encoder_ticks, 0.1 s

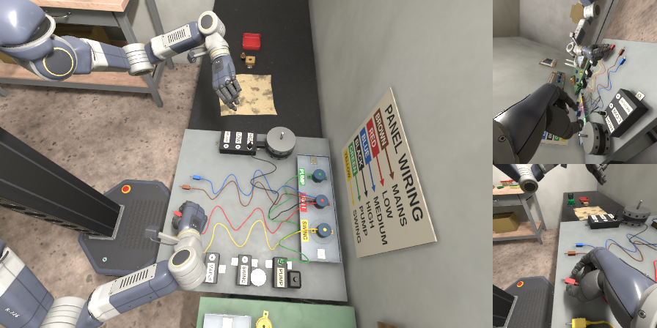R joints 45 40 -68 84 87 -90 -26, 381 -69 32, -56 23 -79, 39 92 0, 10, tips 14 29 124, 15 65 125, 6 43 74, -10 40 66, -21 39 59. L joints 62 54 -52 80 104 -86 -100, 531 259 171, 53 -34 -78, 14 94 -31, 10, tips 15 -29 124, 15 -65 126, 7 -44 74, -10 -41 66, -21 -39 59. Torso joints 483. Base. Camera 577 -251 752, 0 46 -89, 100 5 3
2562,2502,1276,3002,3037,1022,1748,10,14,29,124,15,65,125,6,43,74,-10,40,66,-21,39,59,2754,2665,1461,2954,3228,1072,916,10,15,-29,124,15,-65,126,7,-44,74,-10,-41,66,-21,-39,59,483,0,0,2048

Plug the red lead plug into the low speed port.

2558,2504,1277,2999,3036,1024,1745,10,15,29,124,15,65,126,7,43,74,-10,40,66,-22,39,59,2754,2665,1461,2954,3227,1072,915,11,15,-29,124,15,-65,126,7,-44,74,-10,-41,65,-22,-40,59,483,0,0,2048
